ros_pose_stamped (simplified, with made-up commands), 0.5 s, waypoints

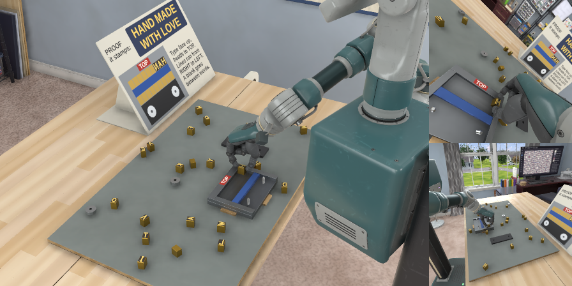R 443 -95 50, 1 -2 -100, 95 30 1, 11, tips 15 28 124, 16 64 125, 7 45 65, -10 42 58, -21 41 53. Camera -283 707 885, 59 -57 -58, -70 -72 0
pose: {position: {x: 0.4427, y: -0.0948, z: 0.0503}, orientation: {x: 0.590, y: 0.808, z: -0.003, w: 0.011}}
gripper: {position: 0.0109}
thumb: {thumb_x: 0.0153, thumb_y: 0.0282, thumb_z: 0.1241}
index: {index_x: 0.0156, index_y: 0.0636, index_z: 0.1254}
middle: {middle_x: 0.0068, middle_y: 0.0445, middle_z: 0.0654}
ring: {ring_x: -0.0096, ring_y: 0.0416, ring_z: 0.0584}
little: {little_x: -0.0214, little_y: 0.0409, little_z: 0.0528}

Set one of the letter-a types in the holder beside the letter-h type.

pose: {position: {x: 0.4410, y: -0.0892, z: 0.0695}, orientation: {x: 0.586, y: 0.810, z: -0.003, w: 0.010}}
gripper: {position: 0.0145}
thumb: {thumb_x: 0.0153, thumb_y: 0.0251, thumb_z: 0.1241}
index: {index_x: 0.0157, index_y: 0.0684, index_z: 0.1255}
middle: {middle_x: 0.0061, middle_y: 0.0450, middle_z: 0.0715}
ring: {ring_x: -0.0095, ring_y: 0.0413, ring_z: 0.0633}
little: {little_x: -0.0215, little_y: 0.0406, little_z: 0.0565}
